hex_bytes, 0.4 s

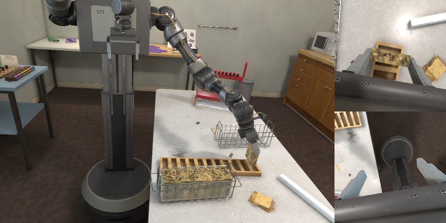R -180 256 1049, 0 100 0, -99 0 -16, 110. L 457 612 917, 46 89 2, 3 0 -100, 77. Base. Camera 750, 3 44 90, 100 -7 0

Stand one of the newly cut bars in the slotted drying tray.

80080080080080080000085681A8FF8148027D9666800800800
